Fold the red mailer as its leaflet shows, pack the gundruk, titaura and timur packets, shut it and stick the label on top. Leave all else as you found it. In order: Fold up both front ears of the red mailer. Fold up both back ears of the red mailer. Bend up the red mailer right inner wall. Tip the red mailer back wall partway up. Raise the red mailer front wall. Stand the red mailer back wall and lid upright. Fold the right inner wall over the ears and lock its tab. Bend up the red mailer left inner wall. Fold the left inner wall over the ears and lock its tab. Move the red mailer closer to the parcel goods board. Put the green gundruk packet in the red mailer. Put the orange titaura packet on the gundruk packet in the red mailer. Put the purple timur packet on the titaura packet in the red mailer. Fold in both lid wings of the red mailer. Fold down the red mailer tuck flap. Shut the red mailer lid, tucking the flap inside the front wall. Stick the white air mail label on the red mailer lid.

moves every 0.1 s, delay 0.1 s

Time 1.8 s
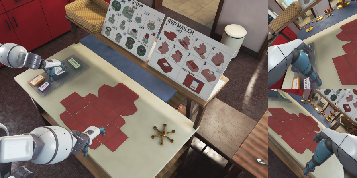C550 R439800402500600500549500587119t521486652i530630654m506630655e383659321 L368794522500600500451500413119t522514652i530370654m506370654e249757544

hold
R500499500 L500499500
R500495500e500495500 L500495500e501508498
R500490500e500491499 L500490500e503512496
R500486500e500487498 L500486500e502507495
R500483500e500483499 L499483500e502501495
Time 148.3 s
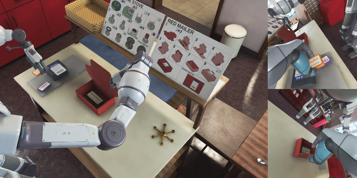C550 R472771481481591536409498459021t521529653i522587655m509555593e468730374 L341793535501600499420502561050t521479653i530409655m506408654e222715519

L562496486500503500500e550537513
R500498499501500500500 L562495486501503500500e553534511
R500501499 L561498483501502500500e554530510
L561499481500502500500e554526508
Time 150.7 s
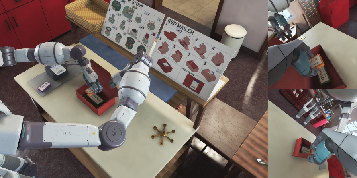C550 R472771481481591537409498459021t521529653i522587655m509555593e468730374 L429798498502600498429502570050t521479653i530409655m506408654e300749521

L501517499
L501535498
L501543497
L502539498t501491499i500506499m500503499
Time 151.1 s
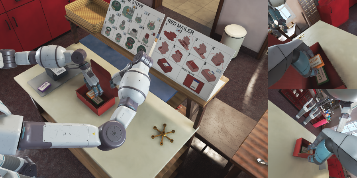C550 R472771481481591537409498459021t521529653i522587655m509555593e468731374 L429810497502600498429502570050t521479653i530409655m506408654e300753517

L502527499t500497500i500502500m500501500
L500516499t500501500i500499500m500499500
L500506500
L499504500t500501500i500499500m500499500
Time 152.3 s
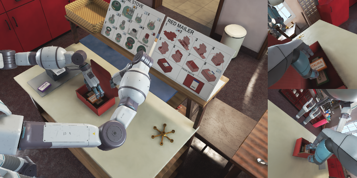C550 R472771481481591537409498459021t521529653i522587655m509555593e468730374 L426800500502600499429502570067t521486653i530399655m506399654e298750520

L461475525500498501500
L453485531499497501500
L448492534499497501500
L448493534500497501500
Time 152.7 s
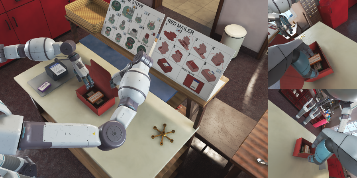C550 R472771481481591537409498459021t521529653i522587655m509555593e468731374 L408794511502600499426502567067t521486653i530399655m506399654e279744525

L449494532500497501500e450480506
L448494530500497501500
L446496526500497501500
L443501519500497501500
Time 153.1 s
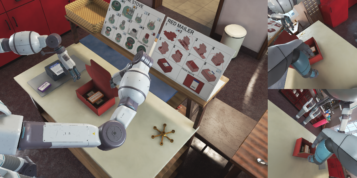C550 R472771481481591537409498459021t521529653i522587655m509555593e468730374 L385792523501600499423501564067t521486653i530399655m506399654e256735526

L441504512500497500500
L440506506500496500500
L440509502499496500500
L440510500499496500500e448462488
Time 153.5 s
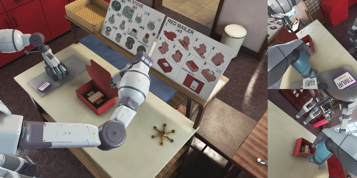C550 R472771481481591537409498459021t521529653i522587655m509555593e468730374 L359795526502600499419502559067t521486653i530399655m506399654e231724521

L440510500499496500500e451456488
L444508500499496500500
L466506500
L489501500
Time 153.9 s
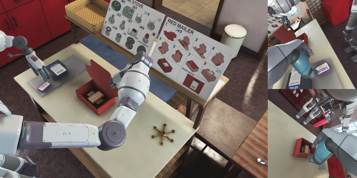C550 R472770481481591537409498459021t521529653i522587655m509555593e468730374 L336798526503600499416503555067t521486653i530399655m506399654e214707516

hold
hold
L500518498
L497536496
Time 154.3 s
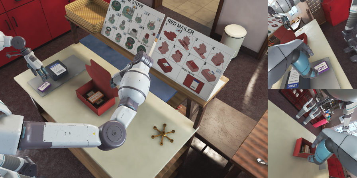C550 R472771481481591537409498459021t521529653i522587655m509555593e468730374 L337801525502600498416503555067t521486653i530399655m506399654e214708516

L497544496501500501500
L499540499
L500531499
L500521500t500499500i500502500m500502500
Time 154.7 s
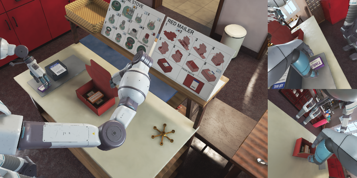C550 R472771481481591537409498459021t521529653i522587655m509555593e468730374 L336818524501600499416502555067t521486653i530399655m506399654e217718514

L500513500i500501500m500501500
L500509499t500495500i500503500m500501500
L500505500t500499500i500502500m500501500
Lt500499500i500501500
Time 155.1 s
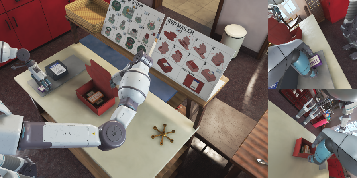C550 R472770481481591537409498459021t521529653i522587655m509555593e468730374 L336822524501600499416501555062t521483653i530401655m506400654e218721514

Lt500496500i500503500m500503500
Lt500493499i500505499m500503499
Lt500490499i500507499m500504499
Lt500489499i500507499m500504500
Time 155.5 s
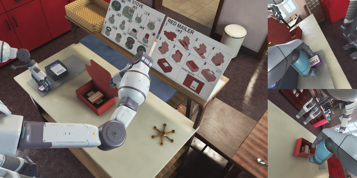C550 R472771481481591537409498459021t521529653i522587655m509555593e468730374 L336822524501600499416501555053t522478653i530406654m506403654e218721514

Li500506499m500505500
Lt501493499i500506499m500505500
Lt501493499i500506499
Lt501492499i500506500m500503500
L500499500m500503500
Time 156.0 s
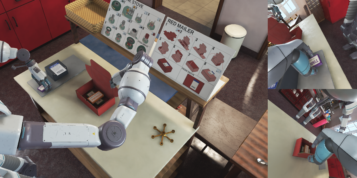C550 R472771481481591537409498459021t521529653i522587655m509555593e468730374 L336822524501600499416501555046t522475653i530409654m506408654e218721514

L500493500t501491499i499507499
L500484500m500504499
L500464500
L503448499
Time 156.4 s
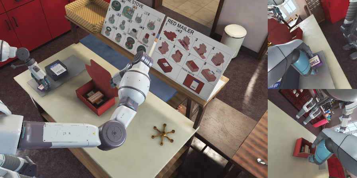C550 R472771481481591537409498459021t521529653i522587655m509555593e468730374 L336817524501600499416501555045t522475653i530410654m506408654e216716515

L514444500500501500500e500479507
L526453500499502500500e511497509
L543471502499503500500e529523512
L557488502499504501500e546541514
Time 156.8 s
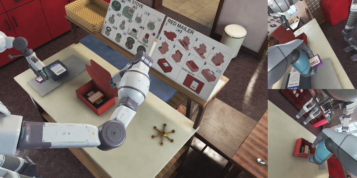C550 R472770481481591537409498459021t521529653i522587655m509555593e468730374 L343795525501600500417501556045t522475653i529410654m506409654e221714518

L563494503500504501500
L564494502501504501500
L562497496501504500500
L561499491501503500500
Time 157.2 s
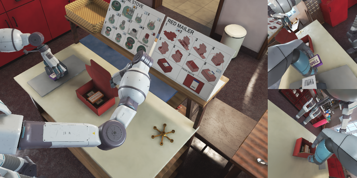C550 R472771481481591537409498459021t521529653i522587655m509555593e468730374 L371792526500600499421500562045t522475653i529410654m506409654e246732524

L559502484501503500500
L557505477500503499500t500490499
L554508471500503499500e551518499
L552508467500503499500e550515497
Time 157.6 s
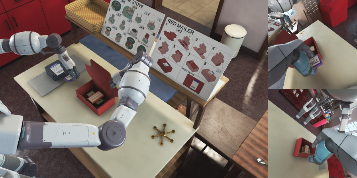C550 R472771481481591537409498459021t521529653i522587655m509555593e468730374 L396793518500600499424500565045t521475653i529410654m506409654e271741525

L551508466500503499500
L551508466500503499500
L551508466500503498500
L548508468500502498500
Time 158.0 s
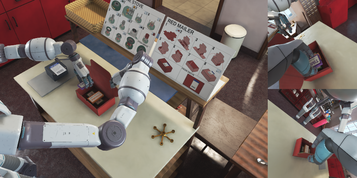C550 R472771481481591537409498459021t521529653i522587655m509555593e468730374 L419797504500600499428501569045t521475653i529410654m506409654e294748522

L529505481500501499500
L509502493
hold
hold
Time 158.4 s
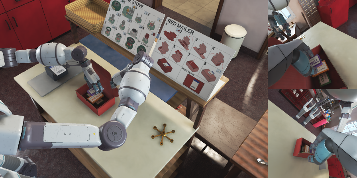C550 R472771481481591537409498459021t521529653i522587655m509555593e468730374 L430799497501600499429501570045t521475653i529410654m506409654e302750520

hold
hold
L499514501
L498527502
